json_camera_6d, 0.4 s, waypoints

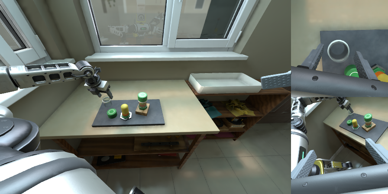R 170 -3 112, -74 14 65, 58 -36 73, 110. L -246 -6 593, 7 54 84, 98 13 -17, 68. Camera 466, 0 -78 -63
{"right": {"position": [0.170, -0.003, 0.112], "rotation": [-0.333, -0.925, -0.185, 0.580, -0.355, 0.733], "gripper": 0.110}, "left": {"position": [-0.246, -0.006, 0.593], "rotation": [0.201, -0.834, 0.514, 0.977, 0.133, -0.167], "gripper": 0.068}}

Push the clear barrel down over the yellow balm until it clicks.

{"right": {"position": [0.170, -0.003, 0.112], "rotation": [-0.333, -0.925, -0.185, 0.580, -0.355, 0.733], "gripper": 0.110}, "left": {"position": [-0.245, 0.005, 0.602], "rotation": [0.201, -0.834, 0.514, 0.977, 0.133, -0.166], "gripper": 0.068}}
